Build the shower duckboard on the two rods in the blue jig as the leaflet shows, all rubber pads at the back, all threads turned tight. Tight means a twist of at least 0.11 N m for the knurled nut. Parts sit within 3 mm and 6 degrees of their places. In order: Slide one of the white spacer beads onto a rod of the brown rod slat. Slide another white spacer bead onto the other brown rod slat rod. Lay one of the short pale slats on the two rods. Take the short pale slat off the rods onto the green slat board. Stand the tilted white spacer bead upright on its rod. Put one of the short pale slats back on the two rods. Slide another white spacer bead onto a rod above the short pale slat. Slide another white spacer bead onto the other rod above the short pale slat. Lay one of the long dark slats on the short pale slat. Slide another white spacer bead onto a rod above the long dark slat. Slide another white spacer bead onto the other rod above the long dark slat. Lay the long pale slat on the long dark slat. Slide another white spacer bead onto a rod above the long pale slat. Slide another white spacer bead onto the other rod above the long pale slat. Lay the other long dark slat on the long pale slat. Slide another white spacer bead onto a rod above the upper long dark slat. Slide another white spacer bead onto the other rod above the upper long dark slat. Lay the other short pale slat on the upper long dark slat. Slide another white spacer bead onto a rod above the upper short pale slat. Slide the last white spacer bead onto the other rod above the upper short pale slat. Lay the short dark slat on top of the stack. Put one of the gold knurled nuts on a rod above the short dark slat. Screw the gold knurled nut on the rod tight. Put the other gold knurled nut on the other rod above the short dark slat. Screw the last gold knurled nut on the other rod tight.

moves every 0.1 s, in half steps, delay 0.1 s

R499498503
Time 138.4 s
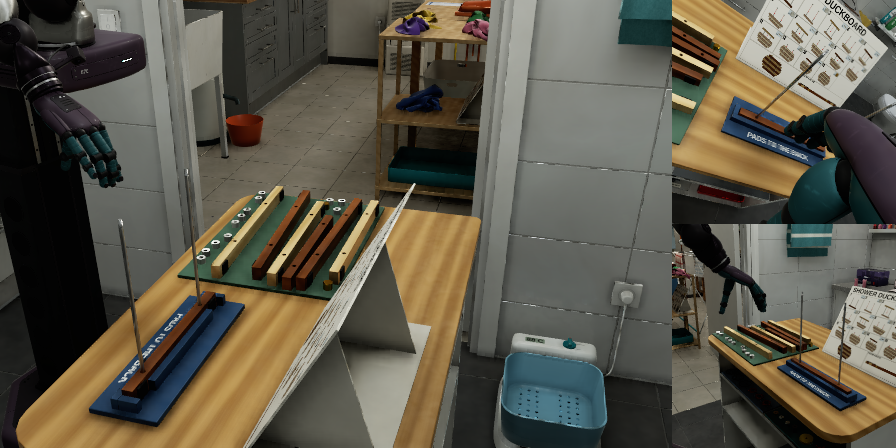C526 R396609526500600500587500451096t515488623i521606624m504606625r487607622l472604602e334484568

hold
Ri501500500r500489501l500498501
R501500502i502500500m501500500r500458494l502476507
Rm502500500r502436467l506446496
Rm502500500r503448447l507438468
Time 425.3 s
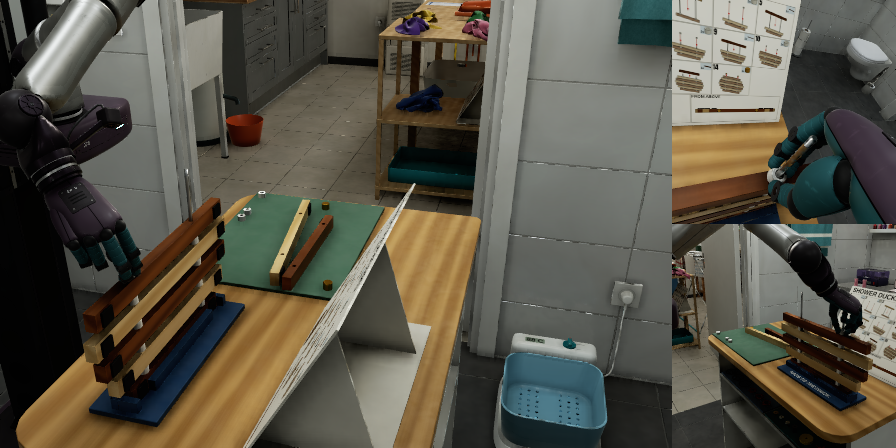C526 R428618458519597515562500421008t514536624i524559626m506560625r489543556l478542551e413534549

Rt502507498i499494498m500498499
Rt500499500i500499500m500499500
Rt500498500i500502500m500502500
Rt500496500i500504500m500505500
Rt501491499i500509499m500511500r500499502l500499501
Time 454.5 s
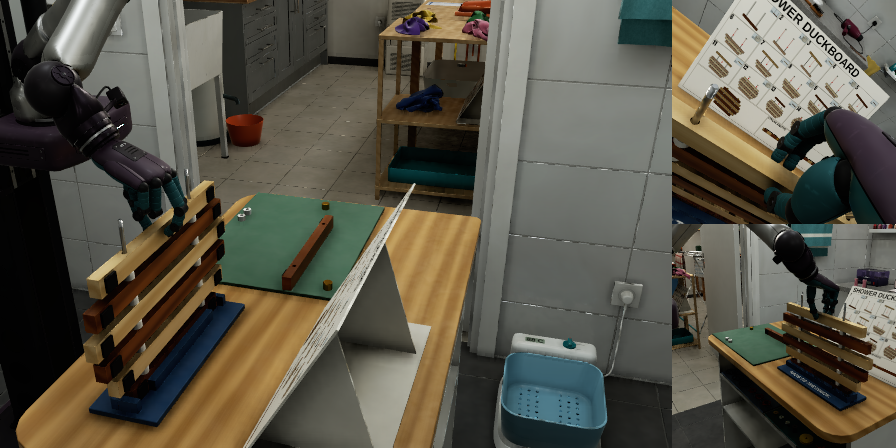C526 R435613481508600497595492471025t515527624i524568625m507567625r490541559l478540554e413523564

R497470503
R489450511r500500504l500500502e489480523
R476438522501502502500
R455442545503506501500r500500502
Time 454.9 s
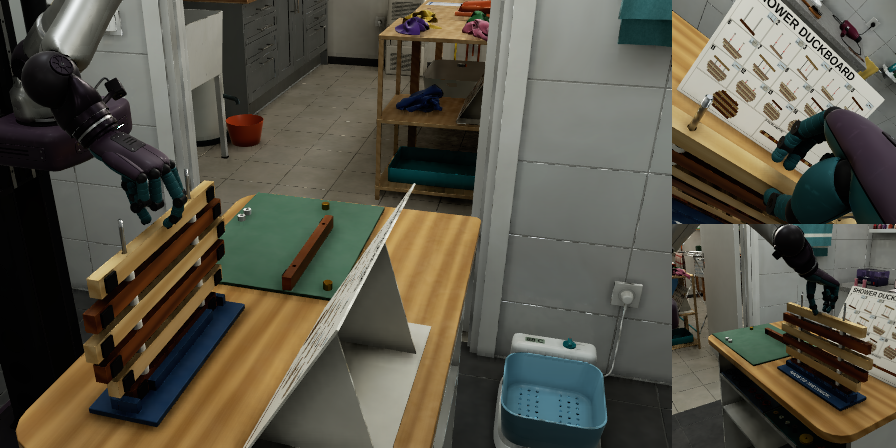C526 R433606482507600497595492471026t515527624i524568625m507567625r490540564l478539557e411520568

R438460570504510500500l500500502
R435484595504514500500e458442577
R446504612504516500500e458446588
R471522622505516502500l501500501e458454593
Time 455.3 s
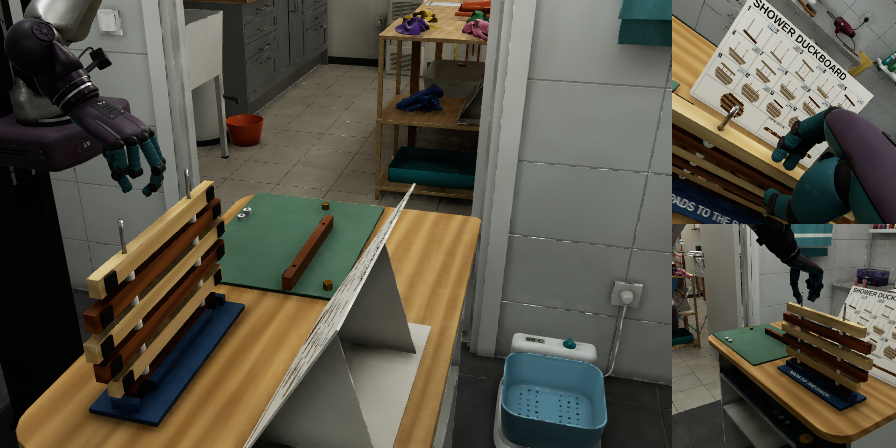C526 R424601494507600498593493464026t515527624i524568625m507567625r490540566l478539559e403509581

R493538624505514502500e458462588
R511550622505514502500e462472580
R522556618504514500500e469482571
R528558615504514500500e475488565
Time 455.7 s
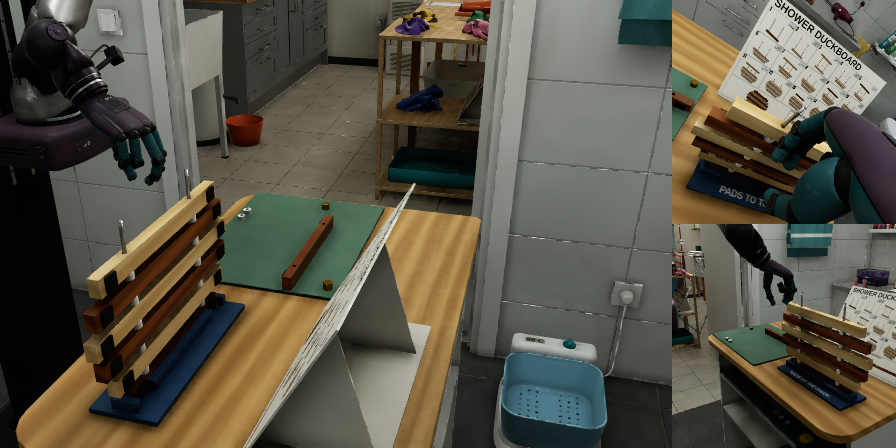C526 R423608517507600500589494455026t515527624i524568625m507567625r490540566l479539560e396503596

R530558615504512500500e481494558
R530560615504512500500e489500557
R530560615504512500500e501510561
R530560615504512500500e516520573
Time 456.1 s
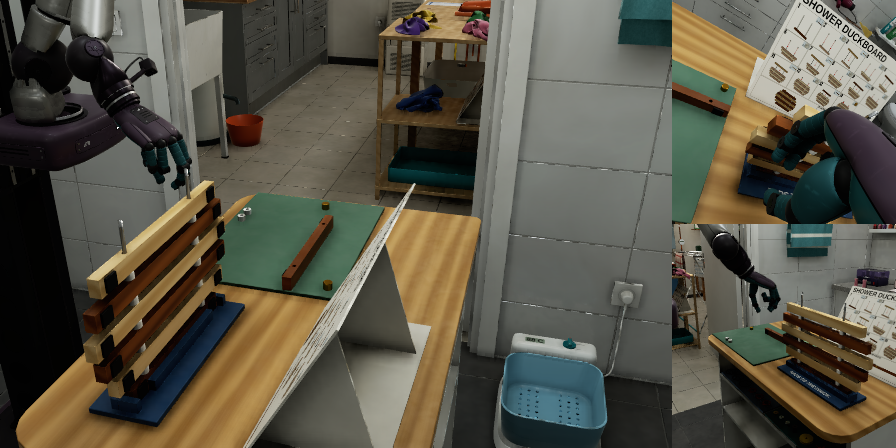C526 R429619538507600502585496448026t515527624i524568625m507567625r490540566l479539560e394503607

R531558612504512500500
R529560613503514501500
R529560613503514501500
R529560613504514499500
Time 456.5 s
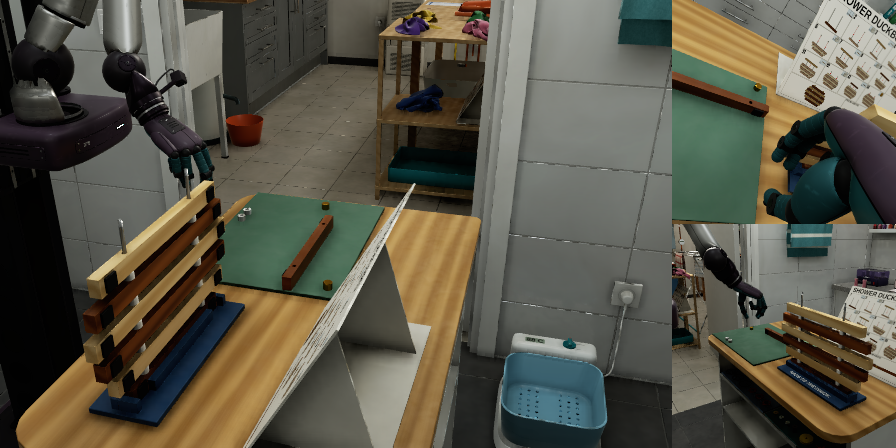C526 R436631561506600504580498440026t515527624i524568625m507567625r490540566l479539560e399510625

R529558611504514499500e500574632
R529558611504512499500e484586640
R531558612504512499500e464590637
R531558612506512498500e451586621
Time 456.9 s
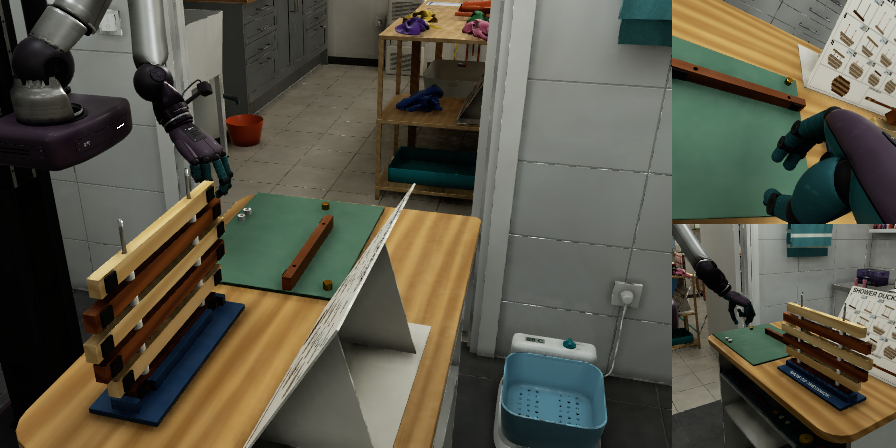C526 R441641580506600505575499434026t515527624i524568625m507567625r490540566l479539560e397525650

R530560608506512498500e446578601
R525564597504512499500e455576581
R521566580502510499500e467576566
R514556550e481568547
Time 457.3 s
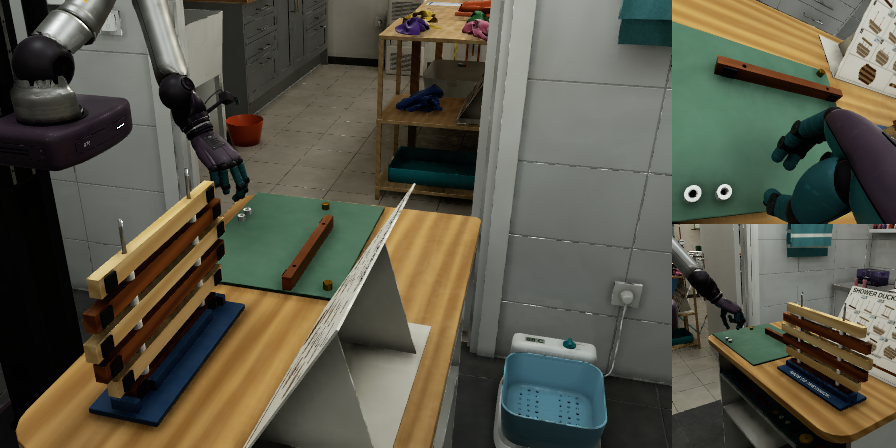C526 R447654601508599507570500428026t515527624i524568625m507567625r490540566l479539560e388540666

R506542523e493554533
R501524508e496536518
R498512501e498522511
Re498510505
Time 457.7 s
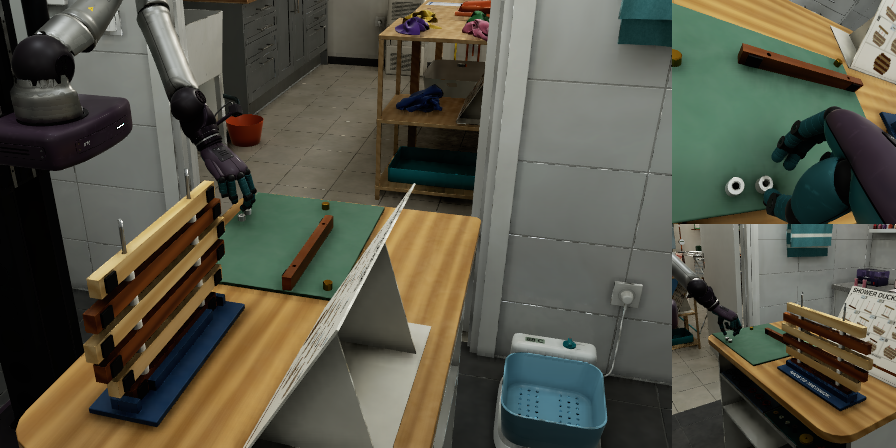C526 R448660604508599507569500428026t515527624i524568625m507567625r490540566l479539560e387548670

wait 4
R499498498
hold
hold
R499506498e498514507
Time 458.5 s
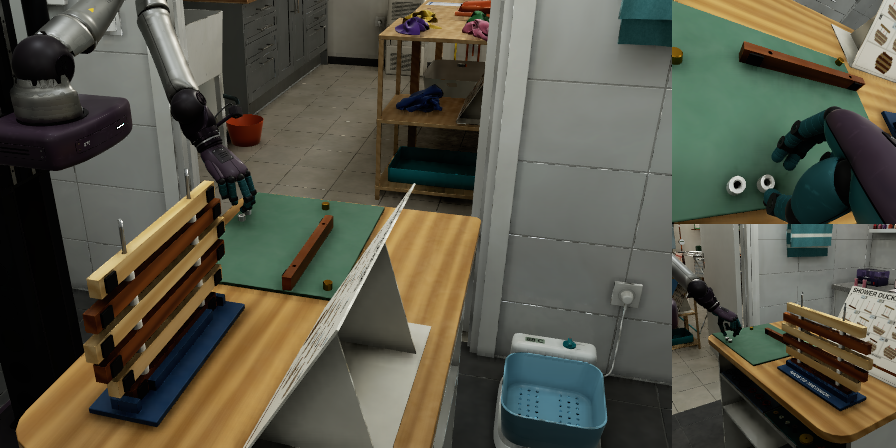C526 R448660604508599507569500428026t515527624i524568625m507567625r490540566l479539560e387548671

R499514498502502499500e498528511
R499524498e496544518
R497530499e493554522
R497528499e492552520
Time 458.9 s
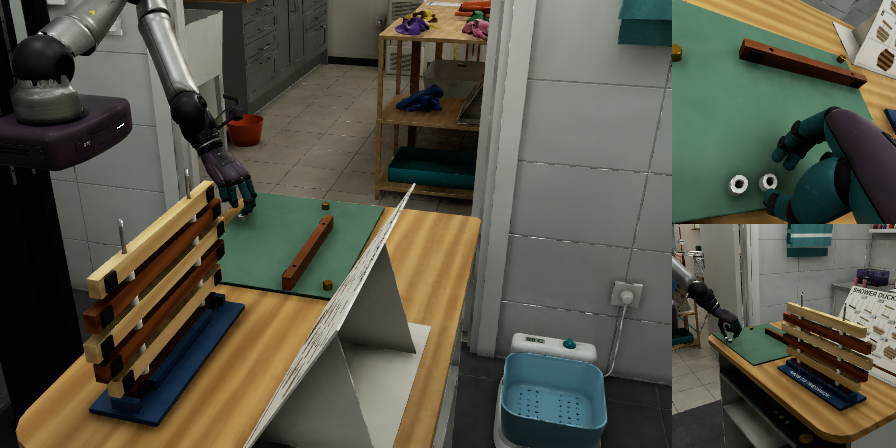C526 R448663604508599508568500427026t515527624i524568625m507567625r490540566l479539560e386555673

R497522499e493542515
R499512498e496524508
Re499510503
R499500498
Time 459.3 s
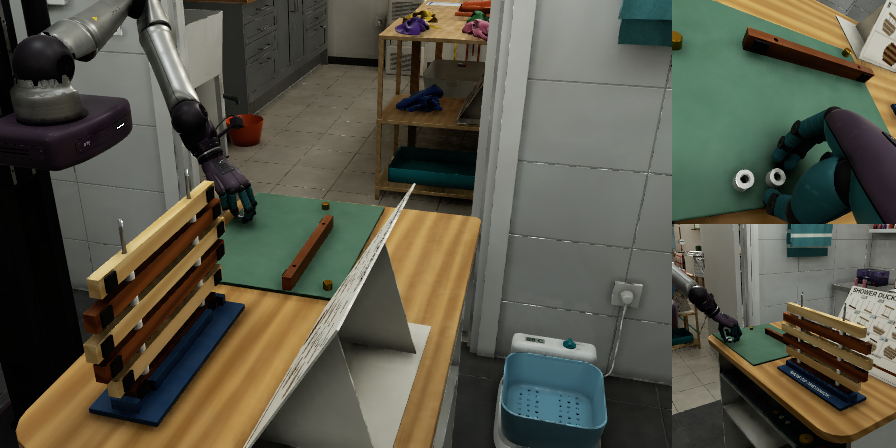C526 R448667604508599508568500427026t515527624i524568625m507567625r490540566l479539560e386560675

Rt500503500i500495500m500496500
hold
Ri500495500m500496500
Rt500503500i500495500m500496500
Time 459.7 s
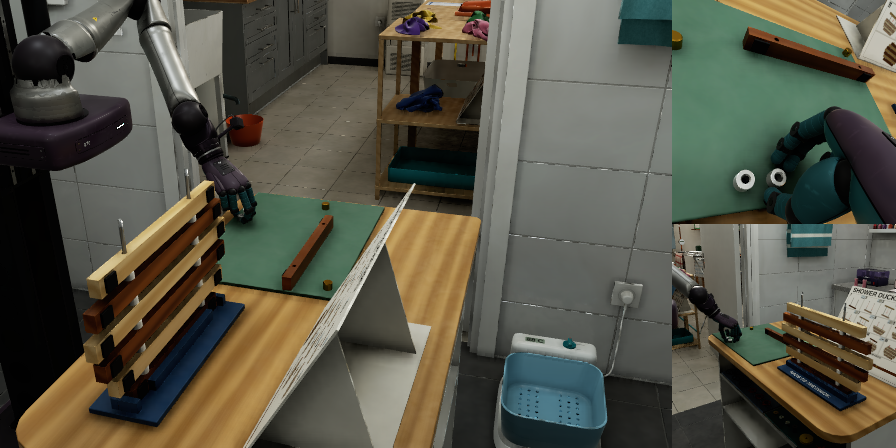C526 R448667604508599508568500427020t515529624i524563625m507564625r490540566l479539560e386561675

Ri500495500m500496501
Rt500503501i500495500m500496501
Rt500503501i500496500m500495500
Rt500499500i500499499m500498499
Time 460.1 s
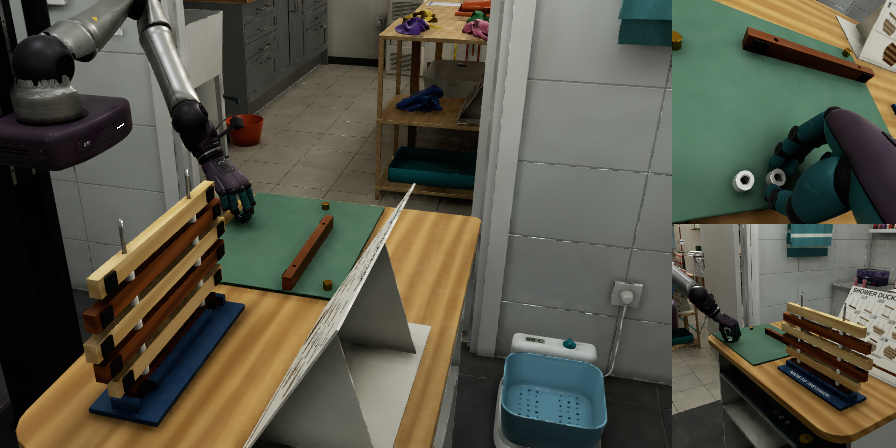C526 R448667604508599508568500427014t515531624i524559626m507561626r490540566l479539560e386560675

Rt500505498i499497499m499497498l500500499
Rt501510496i499495498m499496497r500500497l500500497
Rt501511496
Rt501507498m500497499r500500497
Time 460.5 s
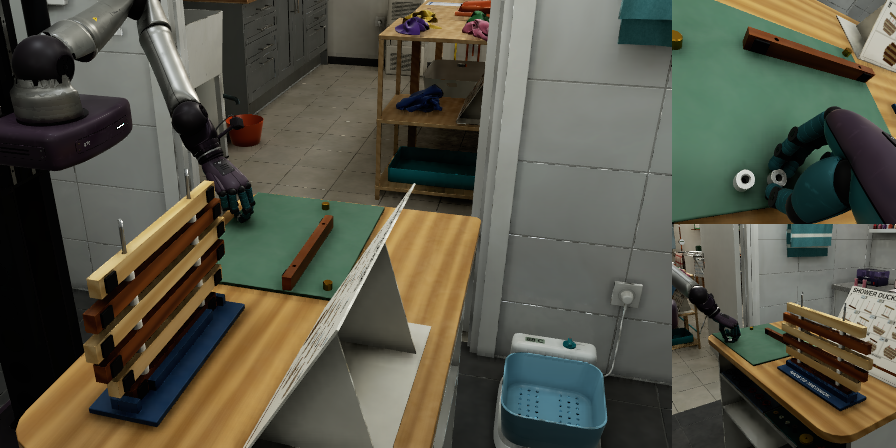C526 R448667604508599508568500427009t515534623i524557625m506558624r490540563l479539557e386561675

Rm500496499r500500497l501501498
Rl501501498
Rt500507499r500500497l501501498
Ri499495499r500500497l500500498
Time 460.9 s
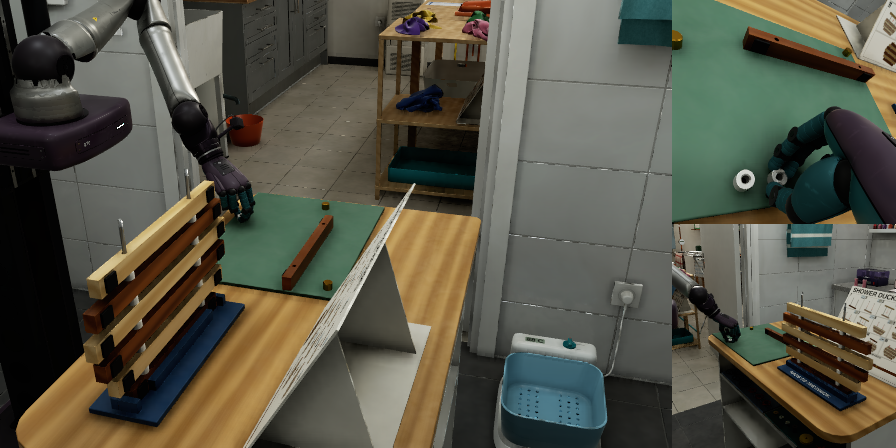C526 R448667604508599508568500427009t515533624i524557625m506558625r491540561l479540555e386561675

R497498499
R497486499t500509498m500496499r499501497l500500498
R499470498
R499444496
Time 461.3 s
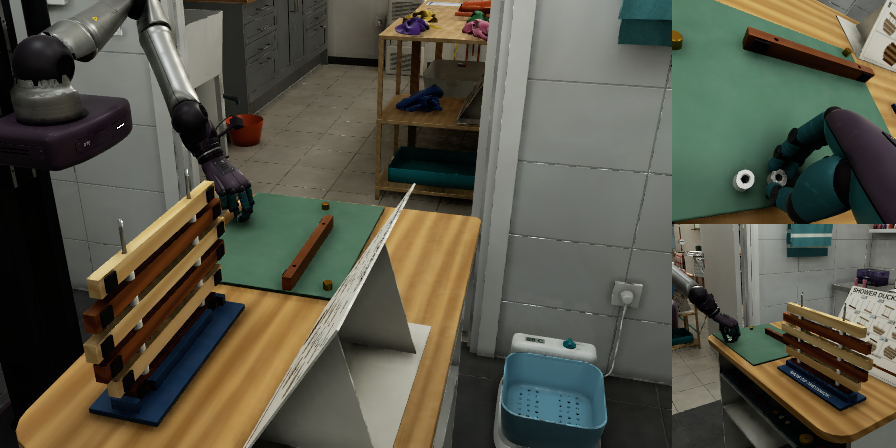C526 R448666604508599508568500427009t515533624i524556626m506558625r490541558l479540553e385558675

R497424491i499495498r500501499l500501499
R491416471
R484418444
R475430415500502500500r500501499l500501499
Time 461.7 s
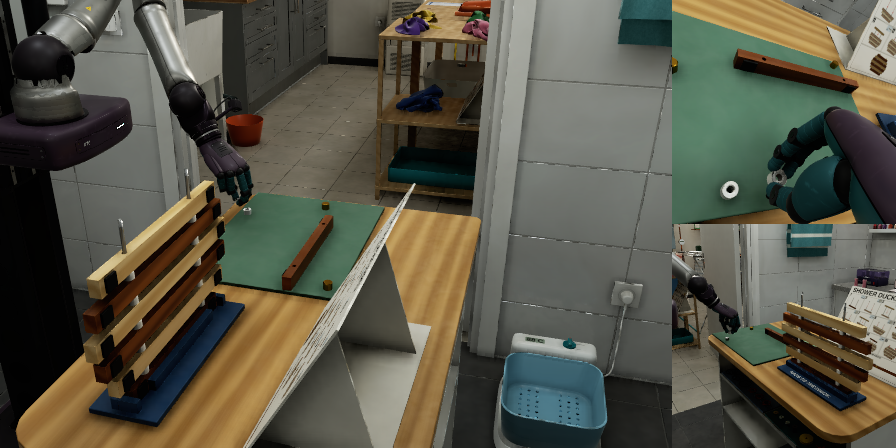C526 R447652601508599508569500427009t515533624i524556625m506558625r490542557l478541552e385542669

R470440396e541474468
R468446386500502500500e559488463
R469448381500502500500
R467450382500502500500t501510497i499494498m500495498r500501500
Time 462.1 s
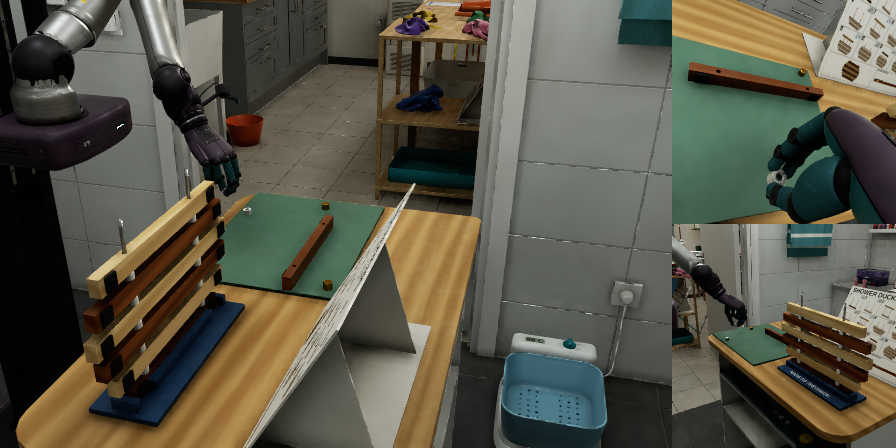C526 R442640580508599508568500426009t515533624i524556625m506558625r490542556l478542551e394538662

R467450382t501508497i499495498
R467448382500502500500t501510497
R466448380500504500500t501508497m500496498
R466448380
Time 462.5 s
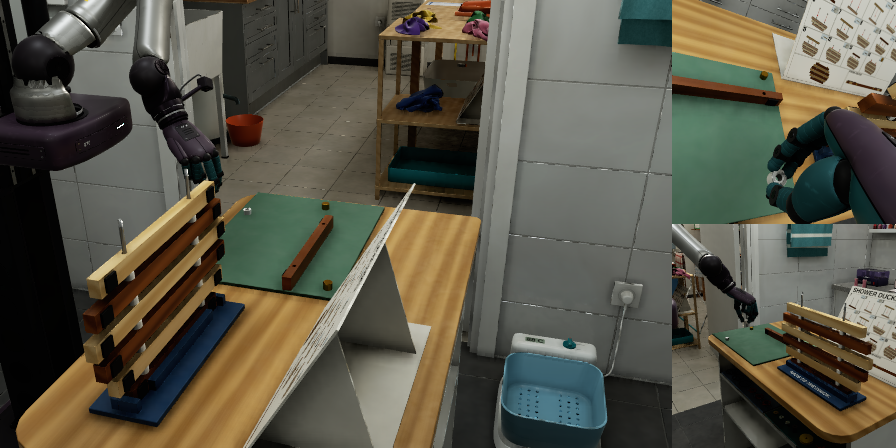C526 R436631558508599508567501425009t515533624i524556625m506558625r490543556l478542551e409535648

R466450380
R467448382499502498500
R467448382
R467448382500502500500
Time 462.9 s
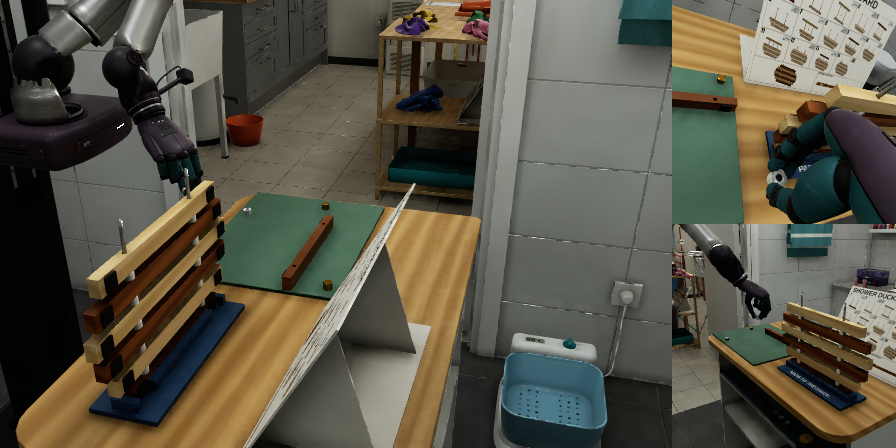C526 R431623539509599508566500425009t515533624i524556625m507558625r490543556l478542551e419529627

R469448381500502500500e527482388
R471448381500502500500e523490389
R476448379e517494391
R481450379500502500500e512496393
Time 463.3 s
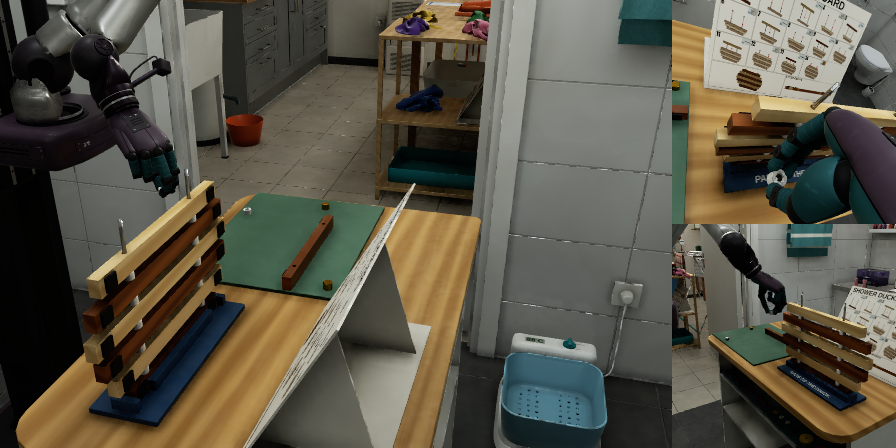C526 R426612515509599508565500424009t515533624i524556625m507558625r490543556l478542551e423527607

R485450380500504500500e506502395
R491450379e503506399
R495450378e501512399
R498450379499502498500e497516399
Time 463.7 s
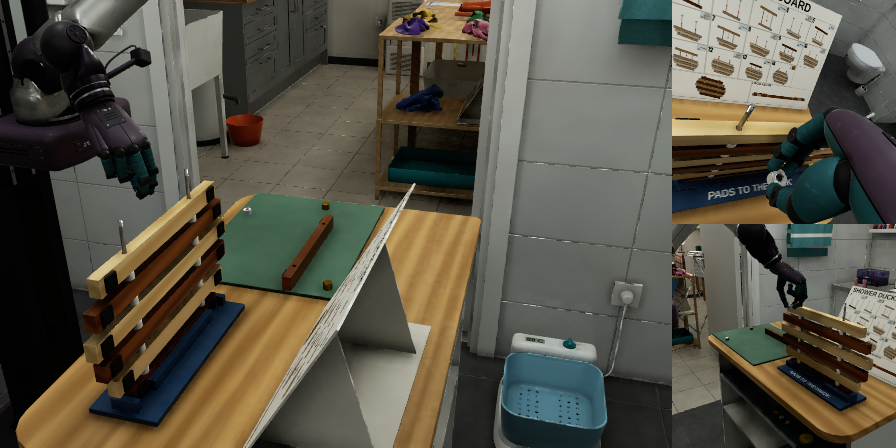C526 R424604495509599508564501423009t515533624i524556625m507558625r490543556l478542551e424527588

R500450379e493518400
R500452379499502498500t501510497m499495498e488520400
R500454380t501509498m500496499e483524402
R500462391497504499500t501510497i499495498m500496498e481526409
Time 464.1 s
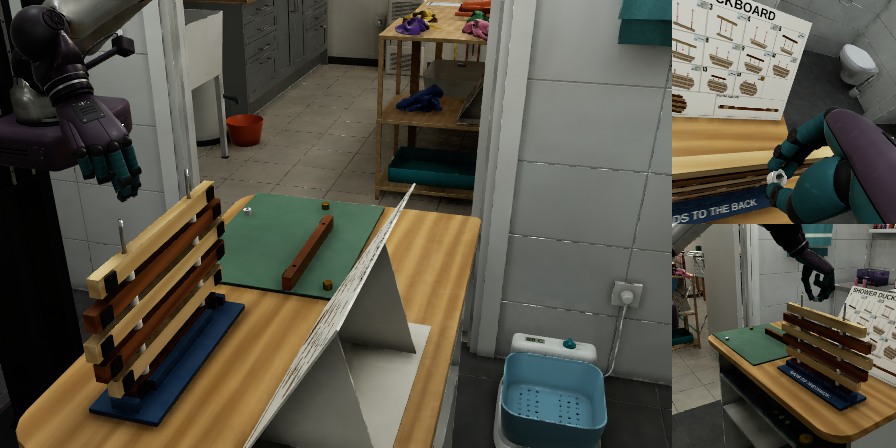C526 R425594470509599509563501422009t515533624i524556625m506558625r490543556l478542551e422531569

R499476406t502512497i499494498m500495498e481528420
R500494436t502513496i498493498m499494497
R500510466
R500512489
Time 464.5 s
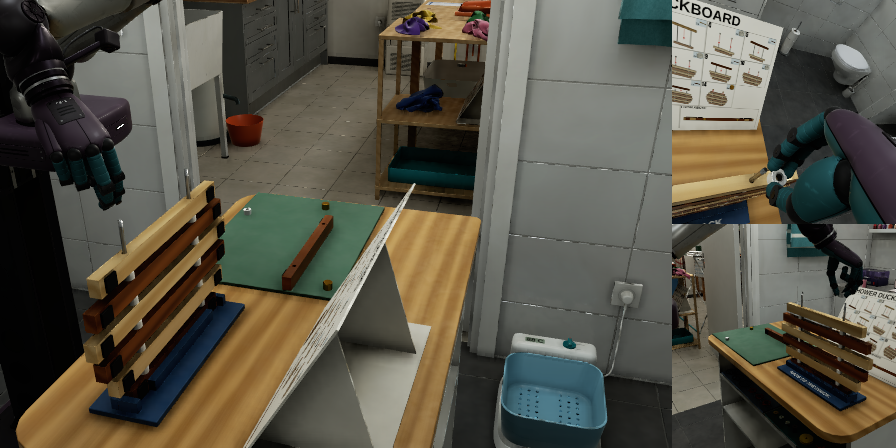C526 R425593457509599508562500421008t515533624i524556625m506558625r490543556l478542551e420535558

R499508498500500500500t501508498i499495498m500496498
hold
hold
hold
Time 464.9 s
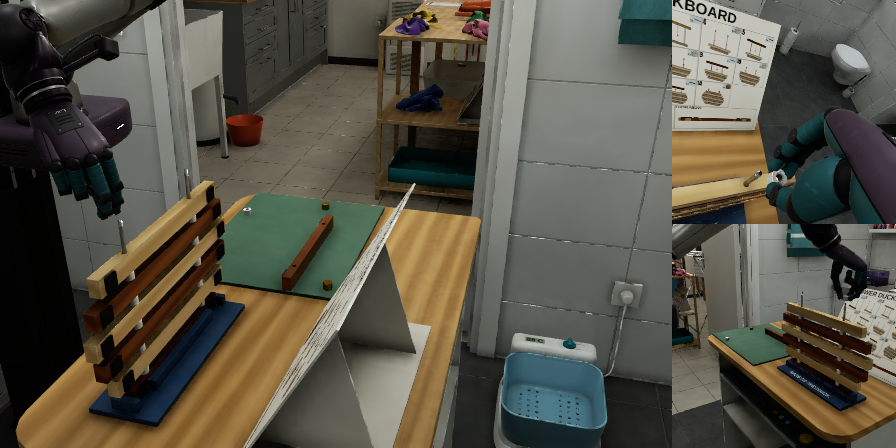C526 R425594456509599508562501421009t515533624i524556625m506557625r490543556l478542551e420536557

hold
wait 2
R498498505
hold
hold
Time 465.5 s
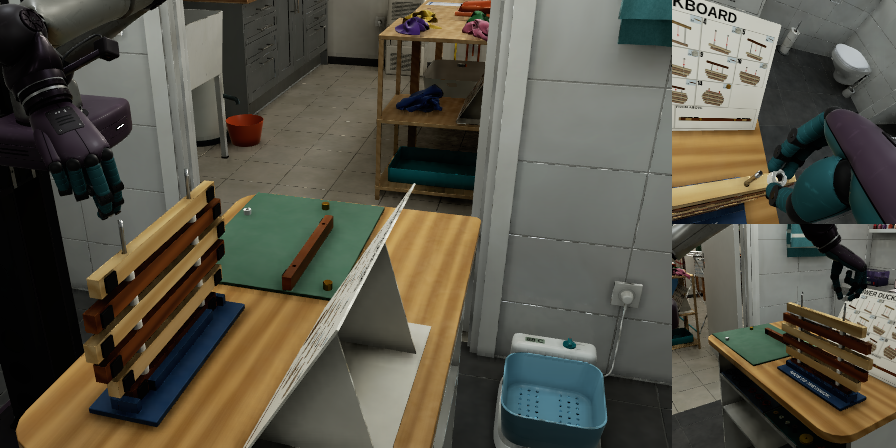C526 R425594457509599508562501421009t515533624i524556625m506557625r490543556l478542551e420536558

hold
R510500505
R521502509
R523504511
R514506508
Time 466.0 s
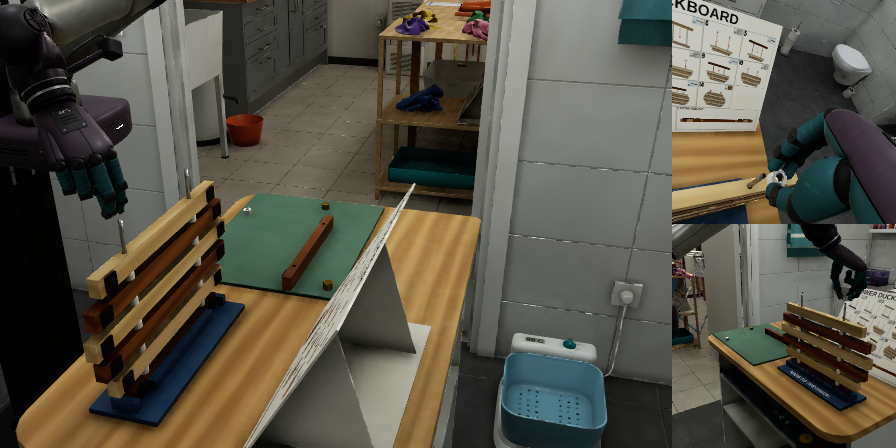C526 R428594457509599508562501421009t515533624i524556625m506557625r490543556l478542551e421536559

R504508505
R499512503
R498520501497500499500
R498528501
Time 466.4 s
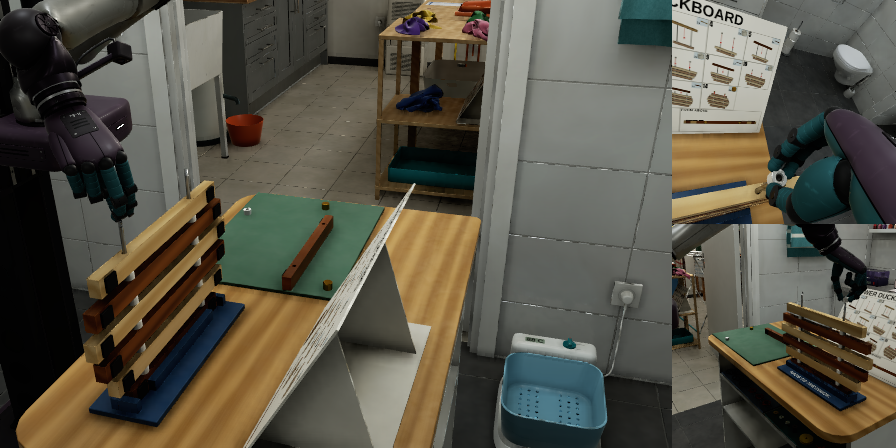C526 R429596458509599508562501421009t515533624i524556625m506557625r490543556l478542551e421536559

R498542501t500509497m500497499e511520496
R499554503e512526493
R499552503e512524491
R499538503
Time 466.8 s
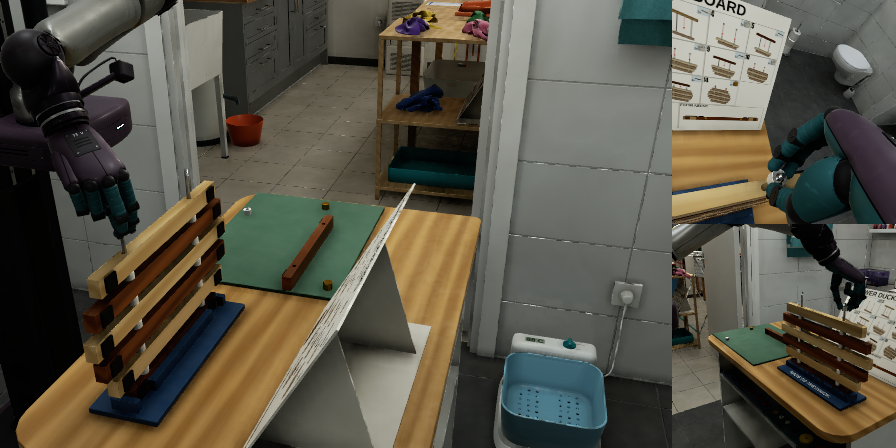C526 R429606458510599507562500421009t514533624i524556625m506558625r490543556l478542551e423540558

R496520501
hold
hold
hold
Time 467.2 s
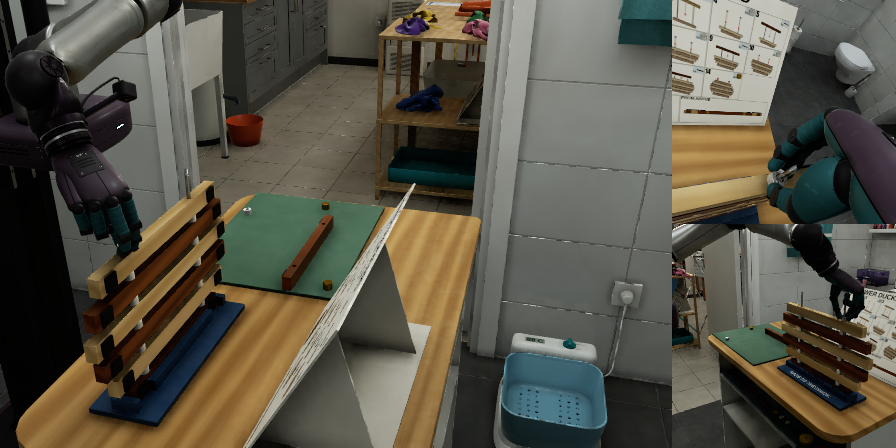C526 R429609458510599507562500421009t514533624i524556625m506558625r490543556l478542551e423541558

Rt501506499i499496499m500497499
Rt500502500i500499500m500499500
Rt500499500i500501500m500501500
Rt500497500i500503500m500503500
Rt500495500i500505500m500505500
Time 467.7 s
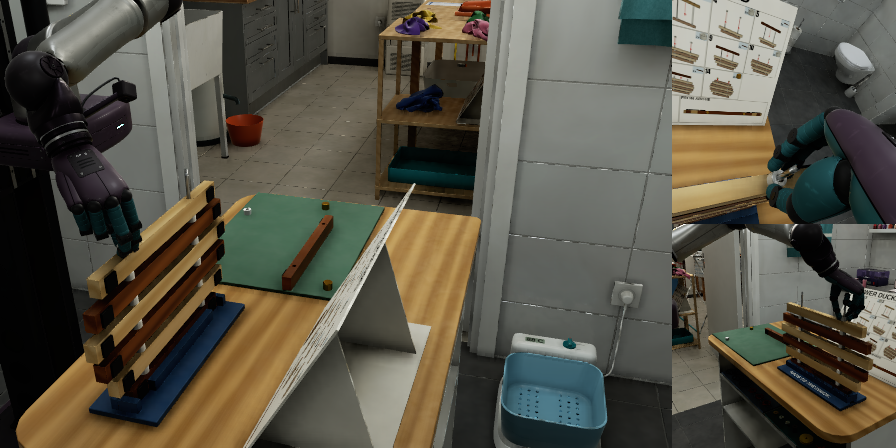C526 R429608458510599507562500421011t514531624i524557626m506559626r490543556l478542551e424541558

Rt501492500i500512500m500510500r500498504l501498502
Rt501496500i500509500m500507500r500499503l501497504
Rr500498507l500498504
Rt500501500i500501500r500500504
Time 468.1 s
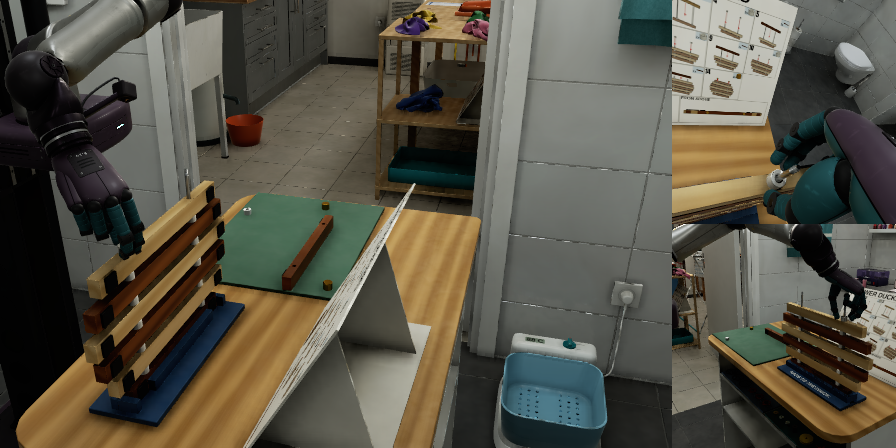C526 R429608458510599507562500421027t515525624i524567625m506568626r490542559l479540554e424541558

Rr500500504l500500502
R498498501r500500502
R490492495r500500502l500500502
R479484489l500500502
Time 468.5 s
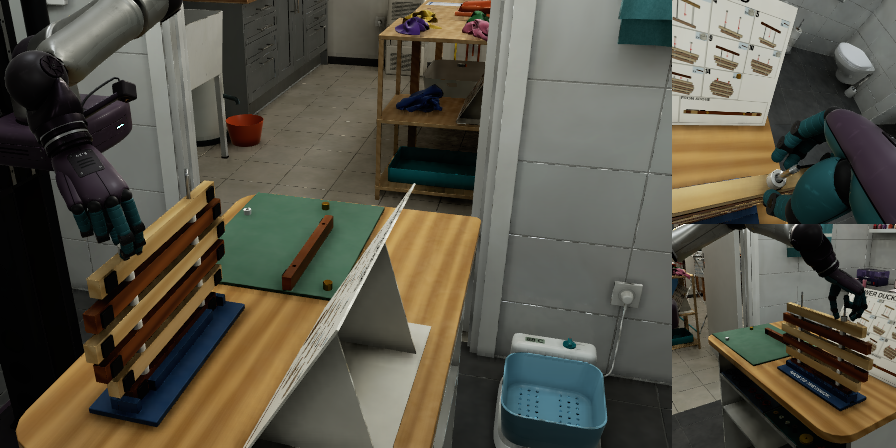C526 R429608458510599507562500421027t515526624i524568625m506568626r490541564l478540556e423541557

R461472487500498500500r500500502
R444468493500494500500l501500502
R431480521500486500500r500499501e477478489
R428498554500478500500e482472504
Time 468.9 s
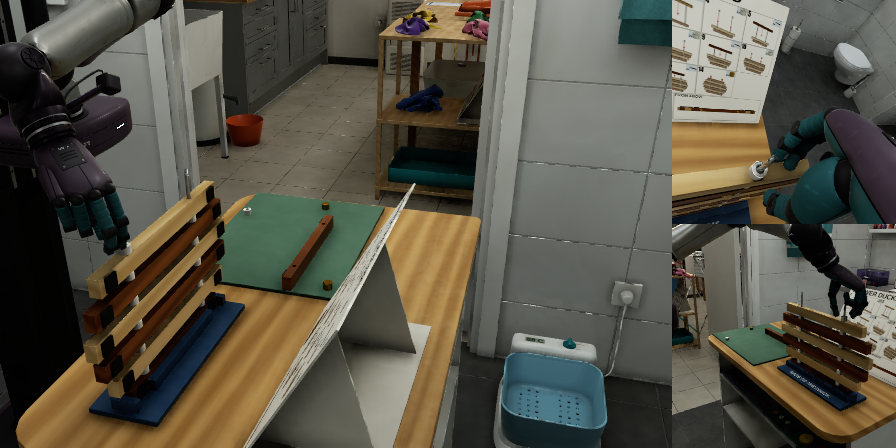C526 R421604456509599507564500423027t515526624i524568625m506568626r490541566l479540559e419537554

R437516588500472500500l500499501e491468521
R451524608500468500500e495466532
R470532620502466499500e501468542
R489536626503464501500e506472551
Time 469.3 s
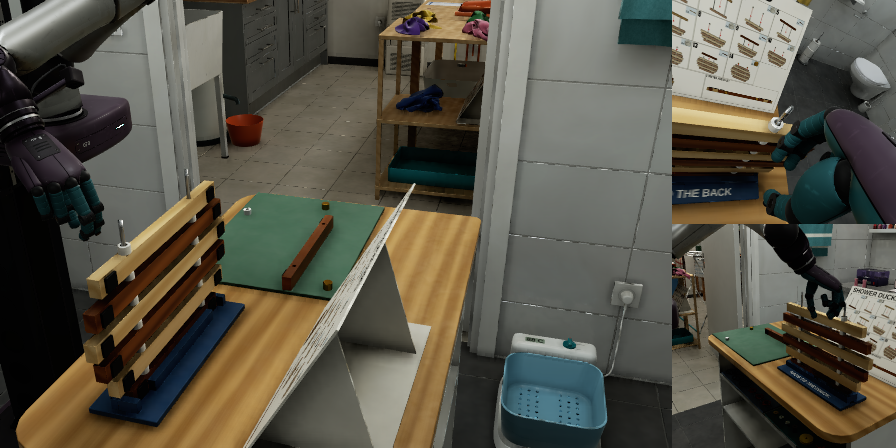C526 R410608474508599509578499437026t515526624i524568625m506568626r490540566l479539560e418531560

R511538626501466502500e511476558
R524538623501466502500e513480563
R533538622500468500500e514484565
R535540622502468499500e514486565
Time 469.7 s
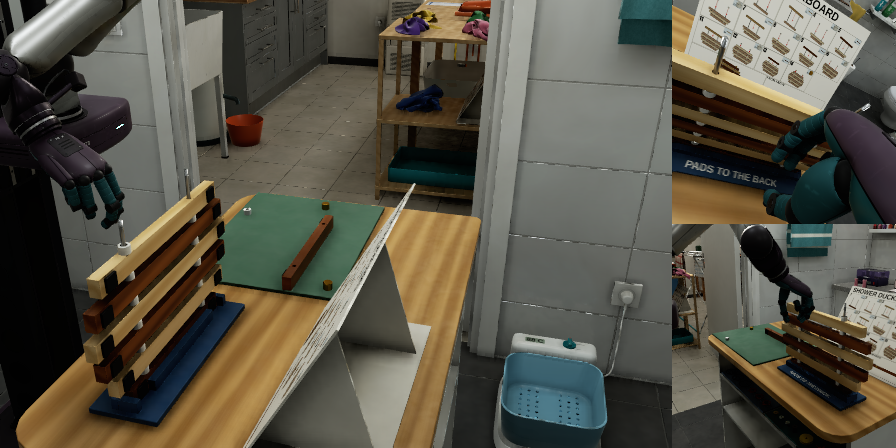C526 R413614494506599510588500453026t515526624i524568625m506568626r490540566l479539560e420527571

R536540621502468499500e512488566
R538538620502468499500e511490569
R538538620501468502500e507492570
R536538619501470502500e506492573
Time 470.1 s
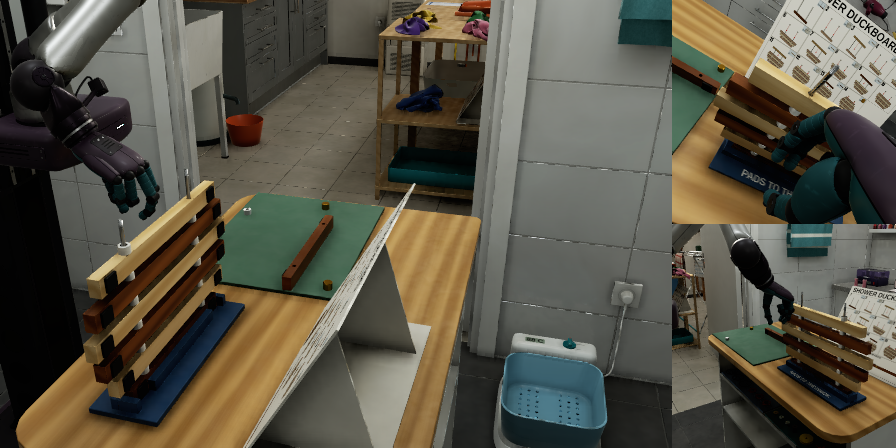C526 R420621516504599511596500471026t515526624i524568625m506568626r490540566l479539560e422525584

R536540619500470500500e504494569
R536540619502468499500e504498569
R536538619502468499500e501500570
R538538618502468499500e499502571
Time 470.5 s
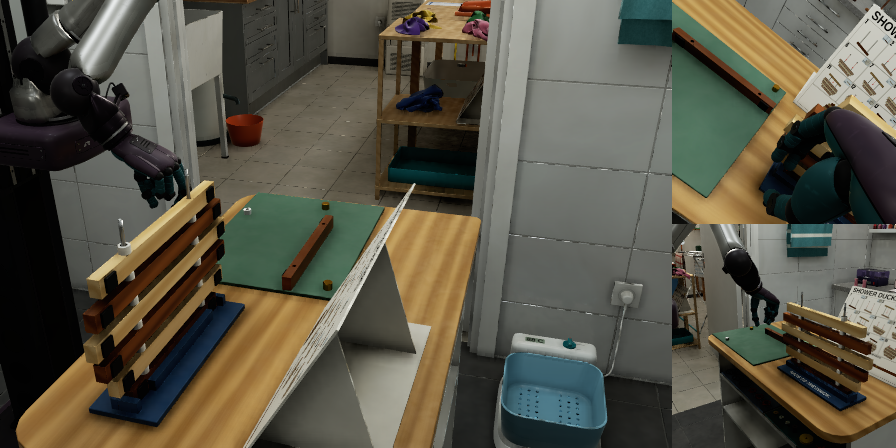C526 R426629537501599511600500491026t515526624i524568625m506568626r490540566l479539560e423525597

R538538618500470500500e497502572
R538540618500470500500e495504572
R536540619500470500500e493508573
R536538619500468500500e490510572
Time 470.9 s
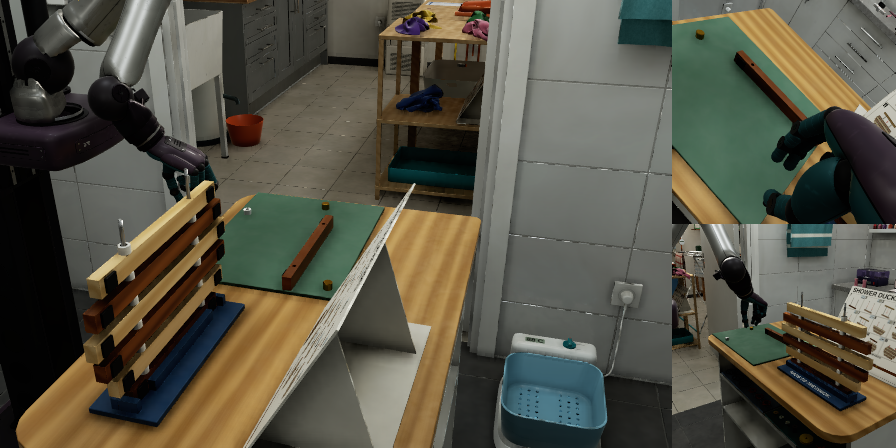C526 R434637562498599511599501513026t515526624i524568625m506568626r490540566l479539560e422525610

R535538617500468500500e489512573
R535538617500470500500e486514571
R535538617502470499500e485516569
R538538618501470497500
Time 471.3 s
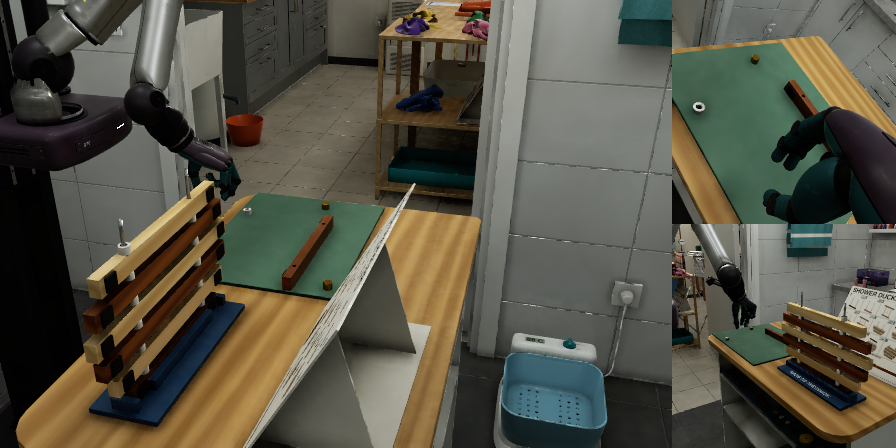C526 R440643581496599511596501529026t515526624i524568625m506568626r490540566l479539560e419528624

R538538618501468497500
R534540615499470498500
R529546602500474500500e493532556
R525552585500478500500
